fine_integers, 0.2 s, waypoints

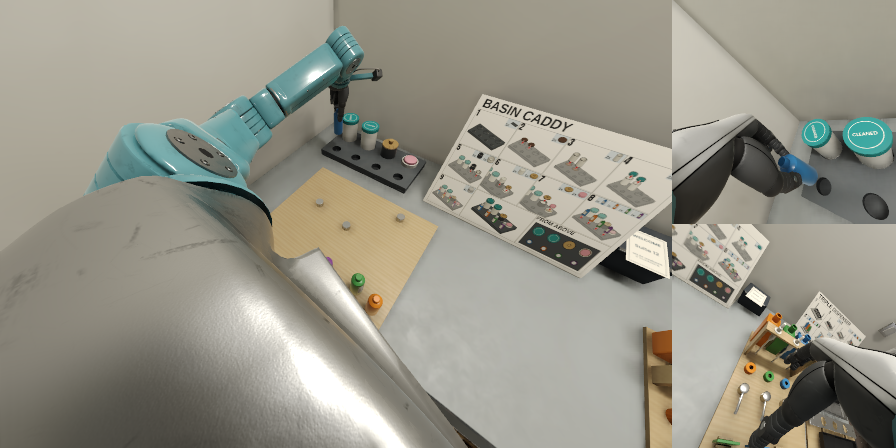R 461 -371 201, 1 0 -100, 100 0 1, 96, tips 15 -12 123, 21 106 124, 4 106 125. L 500 624 153, 0 0 -100, -36 -93 0, 14, tips 15 -27 125, 15 -67 126, 6 -45 63. Base. Camera 106 59 538, 32 47 -82, 83 -56 0
46116,-37070,20101,22138,22170,64,9600,1503,-1201,12308,2121,10562,12426,405,10632,12533,50040,62373,15254,-30880,5674,-26,1366,1526,-2722,12471,1506,-6705,12559,639,-4472,6254,0,0,0

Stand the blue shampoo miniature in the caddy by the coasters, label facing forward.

46113,-37074,20166,22134,22162,62,9600,1500,-1198,12309,2123,10560,12426,403,10630,12534,49421,62328,11554,-30860,5531,-206,0,1629,-3691,12264,1629,-5758,12348,639,-4474,6245,-1,0,0
